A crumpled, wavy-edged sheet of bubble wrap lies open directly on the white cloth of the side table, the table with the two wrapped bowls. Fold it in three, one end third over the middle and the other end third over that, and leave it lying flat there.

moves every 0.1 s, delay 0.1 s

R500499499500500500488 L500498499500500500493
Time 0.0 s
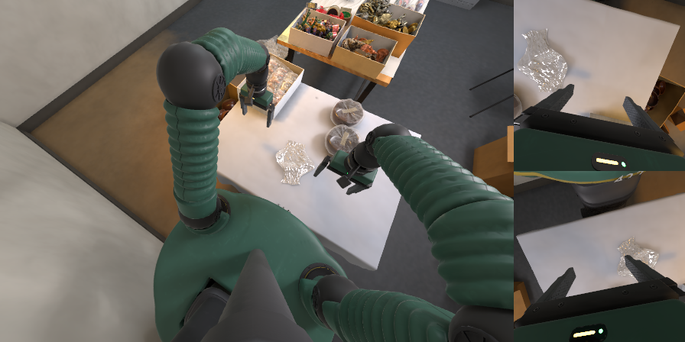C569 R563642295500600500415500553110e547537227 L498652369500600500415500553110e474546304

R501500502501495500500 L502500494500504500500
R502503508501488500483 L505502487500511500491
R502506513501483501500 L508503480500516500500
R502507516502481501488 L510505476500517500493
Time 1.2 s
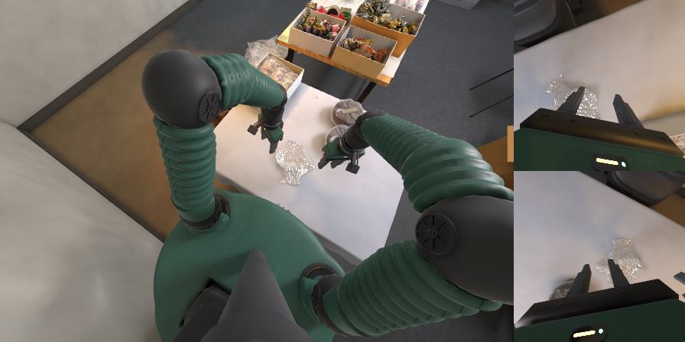C569 R565655318496600503401497486039e553545251 L512662339500600501463499593065e475542293

R497518524503481501500 L517513468499517500500
R497518523503481501488 L516514470500517500492
R495518522502482501500 L516515472500516499500
R494518521502482500491 L516515474499516499493
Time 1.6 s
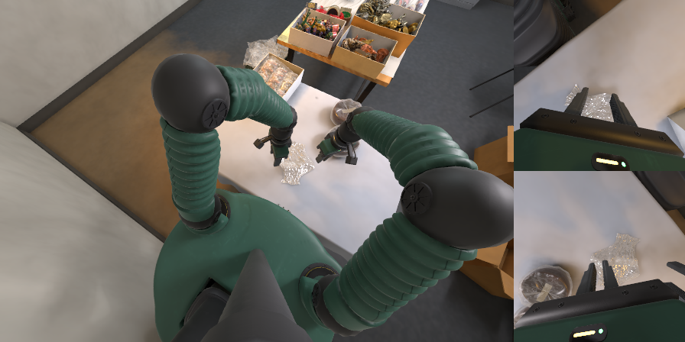C569 R564662327494600504408496462016e556550258 L518668328500600501483499599050e477542292

R492519520503482500500 L516515476499517500500
R492519518503481501495 L515515478500517500500
R491518516502481501500 L515514481500516500500
R490517514502482500500 L513514483500514500500
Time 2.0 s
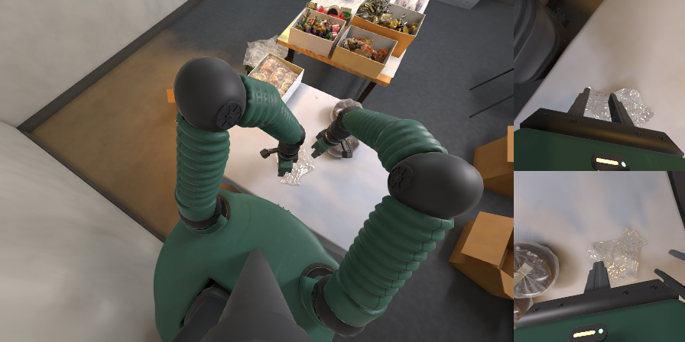C569 R560672336491599505424496435000e560559269 L526675317500600500511500599043e484545294

R489517512502482500500 L513514486500510499500
R489517511502482501500 L512514489500504499497
R489516510502482501500 L511513491
R489515508502481501500 L510512493500500500500
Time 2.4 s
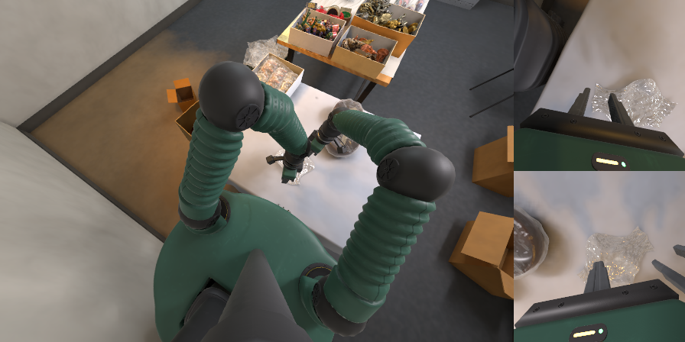C569 R556680341489599504444497417000e562566275 L531682313500600500519500598040e491548296

R490513506502481501500 L508510494
R491511505502482501500 L507509495
R492509504503482500500 L506508496
R492508503502482500500 L505507498
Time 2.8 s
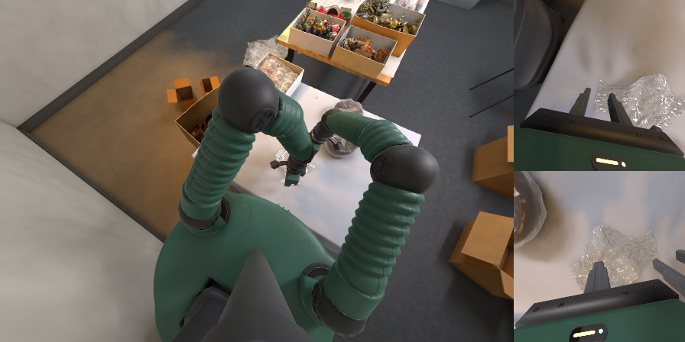C569 R552685344487599503468499405000e563572278 L534687311500600500520500598040e496551298

R494505501502486500500 L503504499
L501501499
hold
hold
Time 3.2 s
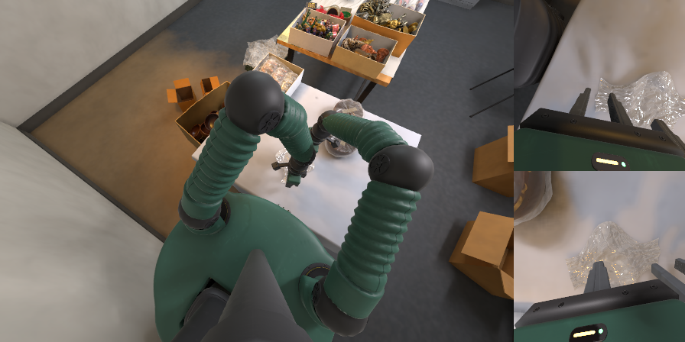C569 R550687344487599503481500402000e564573279 L535688311500600500520500598040e497552298

hold
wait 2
R500497499 L500497498
hold
hold
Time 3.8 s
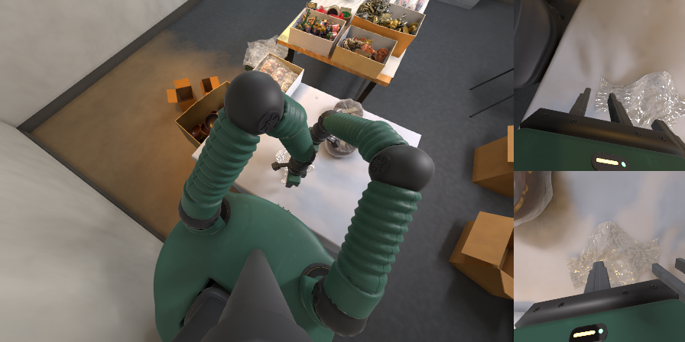C569 R551687344487599503480501402000e564573279 L535688310500600500519500598040e497552298

hold
R499500499 L499500500
R499505500499500501500 L499505500
R500511500 L499510500
R501514500 L500512500
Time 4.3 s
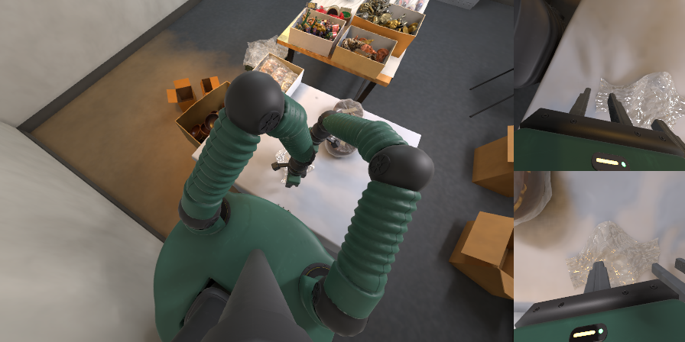C569 R551688345486599502480500402000e565575280 L535689311500600500519500598040e499554299

R500513499 L500511500
R499510499 L500509500
R499507498 L500506499
R500504499 L500505499
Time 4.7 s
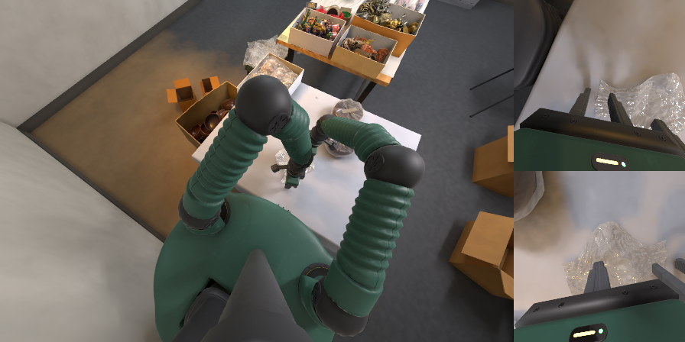C569 R550694344486599502480499402000e565578281 L535694311500600500519500598040e501556300

R500503499 L500504499
hold
hold
R500502500500499500500 L500502500500500500500
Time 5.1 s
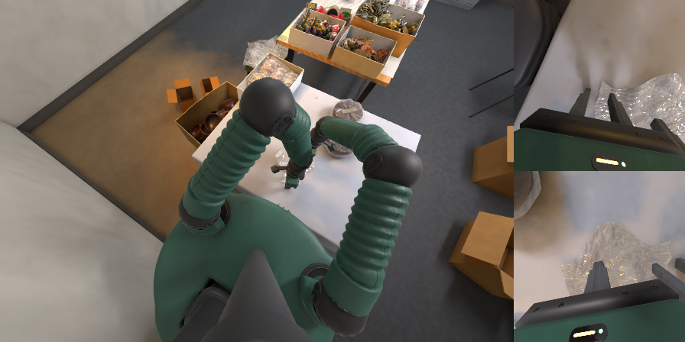C569 R551695345486599503480500402000e565578282 L535695311500600500519500598040e503557300

hold
hold
L500501501499500500492
L500501503
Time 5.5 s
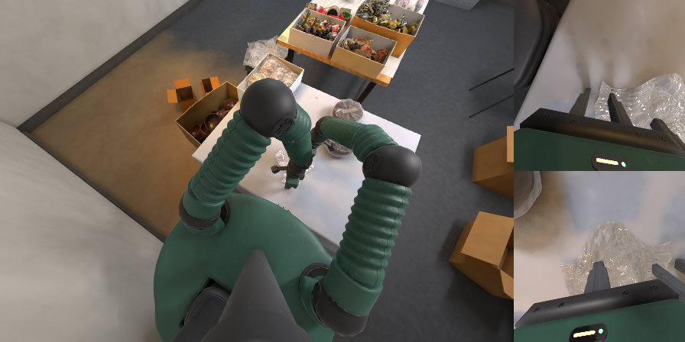C569 R551695345486599503481500402000e565579282 L535695311500600501519499598039e503557300

L501501505499500500492
L501501505500500500492
L500501506
L500501505499500500492
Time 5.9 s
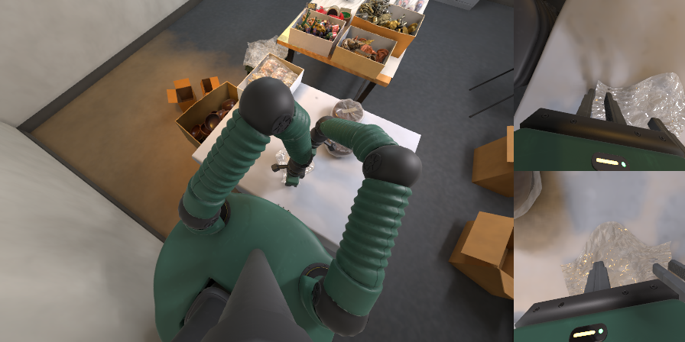C569 R551695345486599502481500402000e565579282 L536695313501600501519499598023e502557301

L500501505
L500501503500500500494
L500501503
L500501502500500501497
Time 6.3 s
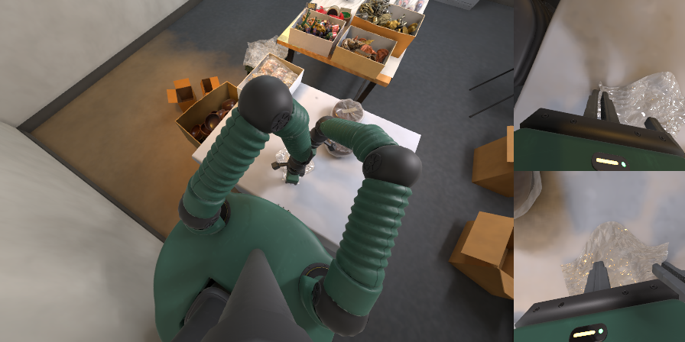C569 R551695345486599502481500402000e565579282 L536695315501600501519499598007e502558302

hold
L500501501499500500497
hold
hold
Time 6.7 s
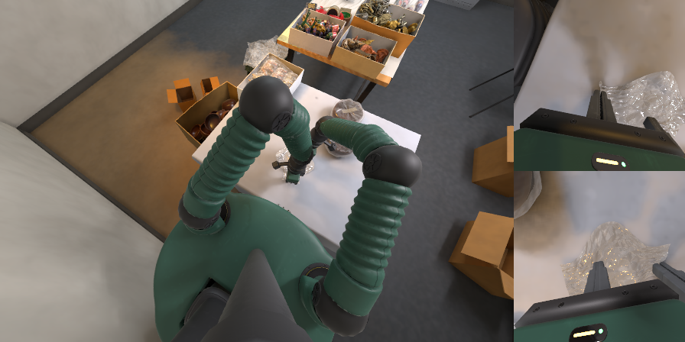C569 R551695345486599502481500402000e565579282 L536695316500600500519500598002e502558303

hold
R500501499500500502500 L499493500
R500501499501500503500 L500483502500500499500
R500501499501500503500 L501476507499500494500
